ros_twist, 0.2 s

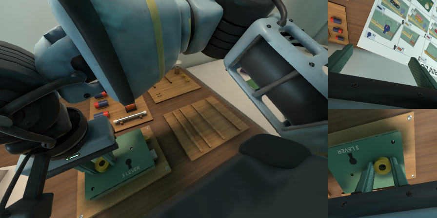R 361 55 70, 0 0 -100, 1 100 0, 31. L 397 300 317, 41 0 -91, 0 100 0, 110. Base. Head -27 48. Camera 229 -36 338, 60 -31 -74, -45 -89 0

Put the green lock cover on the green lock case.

right_twist: {linear: {x: 0.008, y: -0.003, z: -0.015}, angular: {x: -0.01, y: 0.06, z: 0.00}}
right_gripper: {position: 0.000}
left_twist: {linear: {x: 0.000, y: 0.000, z: 0.000}, angular: {x: 0.00, y: 0.00, z: 0.00}}
left_gripper: {position: 0.110}
cmd_vel: {linear: {x: 0.000, y: 0.000}, angular: {z: 0.00}}
head: {pan: 0.00, tilt: 0.00}
